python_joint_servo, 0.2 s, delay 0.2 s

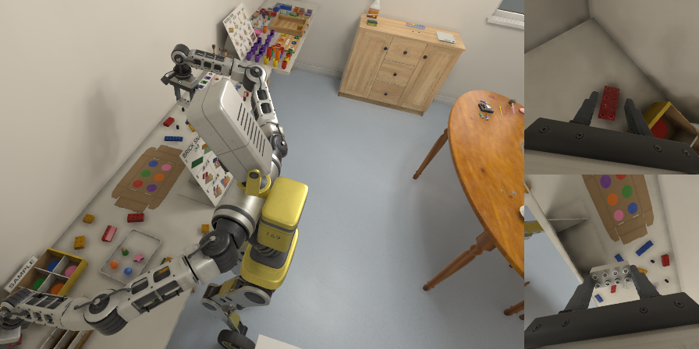R joints 130 49 -121 72 -66 99 -65, 490 -369 1123, 0 0 -100, 99 -13 0, 62. L joints 73 52 -92 45 67 -46 -130, 592 580 830, 41 38 -83, 68 -73 0, 47. Torso joints 399. Base. Camera -122 568 1892, 16 -65 -74, -93 -34 10
right.servo_j([2.278, 0.860, -2.115, 1.257, -1.160, 1.726, -1.140])
right.gripper.move(0.062)
left.servo_j([1.272, 0.913, -1.610, 0.792, 1.165, -0.805, -2.270])
left.gripper.move(0.047)
torso.move(0.399)
base.move(0.000, 0.000, 0.000)

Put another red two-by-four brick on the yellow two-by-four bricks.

right.gripper.move(0.052)
left.servo_j([1.214, 0.862, -1.600, 0.706, 1.180, -0.746, -2.289])
